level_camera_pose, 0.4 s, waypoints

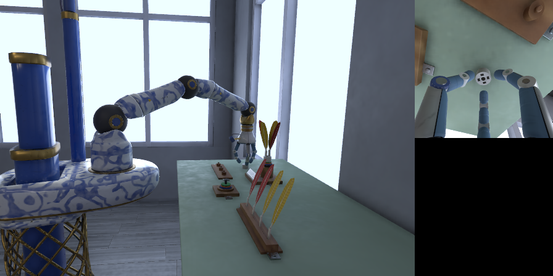R 191 308 1258, 0 100 0, -5 0 100, 43, tips 0 -28 147, 26 15 147, -26 15 146. Base. Camera 345, 0 16 99, 100 -2 0
R548577565500600500495500600043t500500500i500500500m500500500 B500500500

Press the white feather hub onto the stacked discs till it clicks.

R548578565500600500495500600028t500509500i493496500m506497500
